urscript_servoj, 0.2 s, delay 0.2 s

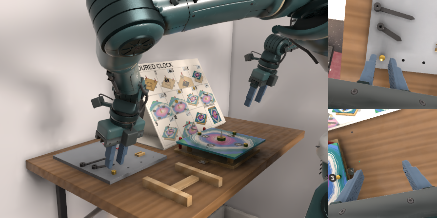R joints 76 65 -101 135 -130 73 74, 366 -229 133, 32 0 -95, 6 -100 2, 76. L joints 65 67 -97 107 -126 51 52, 448 329 48, 33 -1 -94, -3 -100 1, 24. Torso joints 485. Base. Camera -147 773 354, 67 -71 -23, -72 -69 0
servoj([1.3228, 1.1353, -1.7561, 2.3518, -2.2693, 1.2742, 1.2900]) # right
rq_move(79) # right
servoj([1.1344, 1.1705, -1.6941, 1.8592, -2.2001, 0.8905, 0.9091]) # left
rq_move(198) # left
set_torso([0.485])
set_base([0.000, 0.000, 0.0000])

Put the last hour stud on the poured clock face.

servoj([1.0963, 1.1184, -1.6999, 1.7902, -2.2378, 0.8597, 0.9244]) # left
set_base([0.000, 0.000, 0.0001])
